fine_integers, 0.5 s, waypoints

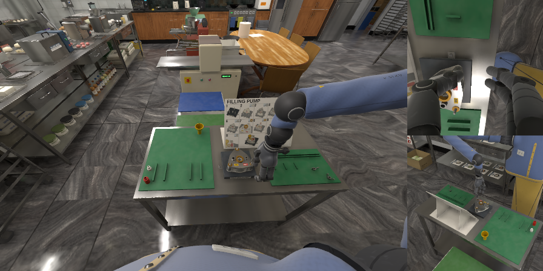R 475 -278 103, 0 0 -100, -100 0 0, 48, tips 0 -37 177, 15 33 178, -15 33 178. Base. Camera 135 -12 718, 68 -2 -73, -3 -100 -1
47509,-27824,10267,-22208,22157,-33,4782,0,-3721,17706,1517,3335,17798,-1517,3287,17813,0,0,0

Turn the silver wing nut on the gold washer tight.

49306,-24658,10239,-22286,22087,16,4358,0,-3329,17554,1517,3383,17779,-1517,3252,17805,-3,8,5
